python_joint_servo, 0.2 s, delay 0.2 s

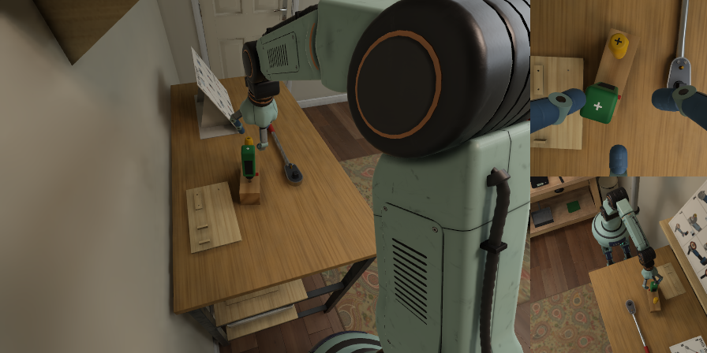R joints -7 19 90 -2 47 125, 582 68 278, 32 3 -95, -42 -89 -17, 65, tips 0 -41 143, 35 20 143, -35 20 143. Torso joints 302. Base. Head -16 48. Camera 46 189 703, 64 -18 -74, -27 -96 0
arm.servo_j([-0.125, 0.329, 1.566, -0.036, 0.816, 2.180])
arm.gripper.move(0.065)
arm.move_thumb(0.000, -0.041, 0.143)
arm.move_index(0.035, 0.020, 0.143)
arm.move_middle(-0.035, 0.020, 0.143)
torso.move(0.302)
base.move(0.000, 0.000, 0.000)
head.move(-0.271, 0.839)

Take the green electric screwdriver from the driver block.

arm.servo_j([-0.152, 0.538, 1.208, -0.021, 1.249, 2.492])
arm.move_index(0.036, 0.021, 0.143)
arm.move_middle(-0.036, 0.020, 0.143)
